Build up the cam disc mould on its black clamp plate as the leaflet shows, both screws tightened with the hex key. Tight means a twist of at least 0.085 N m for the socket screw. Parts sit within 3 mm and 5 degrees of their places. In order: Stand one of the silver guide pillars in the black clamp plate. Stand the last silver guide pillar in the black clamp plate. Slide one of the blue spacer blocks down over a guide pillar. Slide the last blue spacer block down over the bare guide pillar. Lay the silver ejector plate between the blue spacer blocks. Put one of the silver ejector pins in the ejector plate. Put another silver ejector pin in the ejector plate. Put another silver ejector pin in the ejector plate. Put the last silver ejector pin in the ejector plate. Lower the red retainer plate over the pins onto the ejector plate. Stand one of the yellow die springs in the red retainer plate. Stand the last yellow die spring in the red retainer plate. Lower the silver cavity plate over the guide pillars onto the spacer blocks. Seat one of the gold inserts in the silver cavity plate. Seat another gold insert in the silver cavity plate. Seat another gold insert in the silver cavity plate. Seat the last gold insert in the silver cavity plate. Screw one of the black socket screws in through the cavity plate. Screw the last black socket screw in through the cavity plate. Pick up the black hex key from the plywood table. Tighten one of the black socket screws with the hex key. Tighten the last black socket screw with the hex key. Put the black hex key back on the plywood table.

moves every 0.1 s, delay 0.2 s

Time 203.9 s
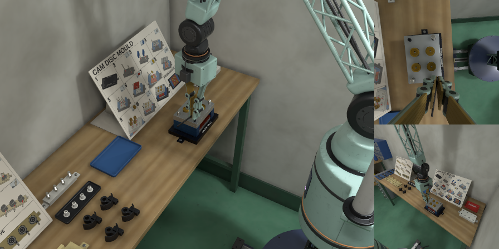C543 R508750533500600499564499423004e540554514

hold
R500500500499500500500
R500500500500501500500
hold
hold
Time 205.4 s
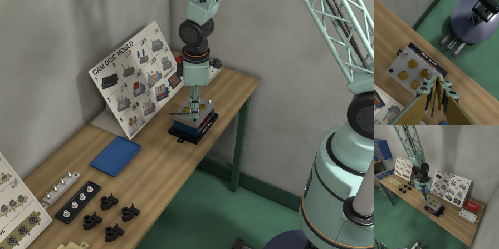C543 R508750533500600500502500400004e540554514

R500500501500519500500
R500500501500522500500
R500500501500521500500
R500500500500513500500
hold
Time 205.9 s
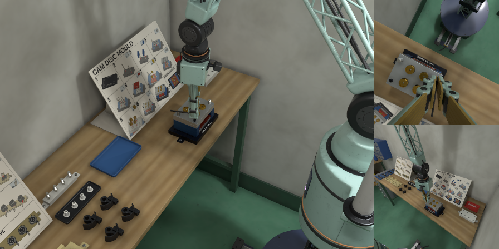C543 R508750534500600500473500404004e540554514

hold
R500500500500498500500
R500499500500496500500
R500495500
R500491500500498500500
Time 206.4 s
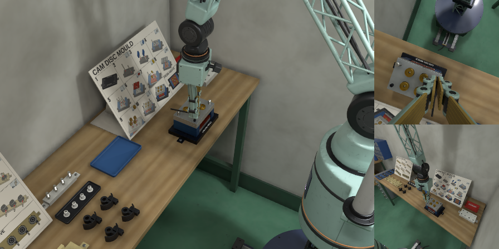C543 R508750534500600500472500404004e540554514

R500487500500493500500
R500485500500485500500
R501482500500474500500
R500481500500464500500
R500481500500459500500
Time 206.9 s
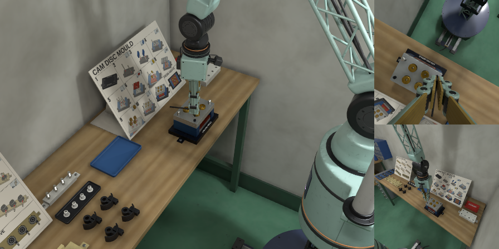C543 R508744534500600500488500401004e544550511

R500481500500458499500
R500481500500458499500
R500481500500458499500
R500481500500458500500
R500481500500458500500
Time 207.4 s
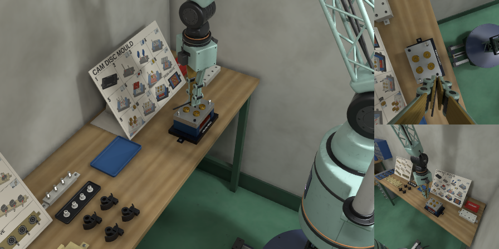C543 R508733534500600500566500425004e553543506

R502487500500459499500
R502498500500459499500
R502508499499459499500
R502515499500458500500
R501518500500458500500
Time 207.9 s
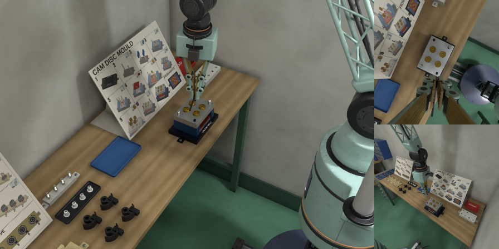C543 R509728533500600500599500485004e557540503

R501520500500459500500
R501520500500459500500
R501519500500458501500
R501519500500458501500
R501519500500458500500
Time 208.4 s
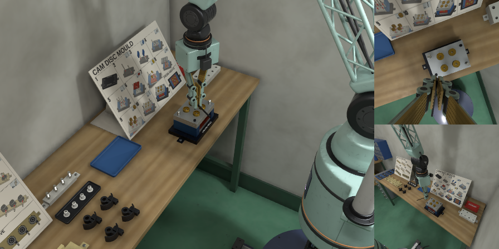C543 R509739533500600500576500565004e549546509

R501518499501461500500
R500515499501475500500
R500511499500489501500
R500506500500497500500
hold
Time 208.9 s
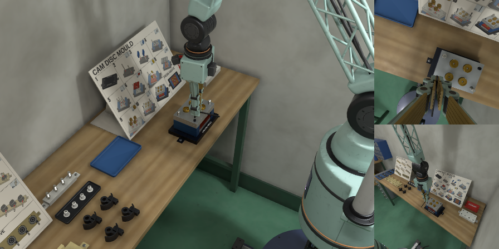C543 R510748533500600500531500595004e542552513

hold
hold
R500502500
R500504501
R500505501
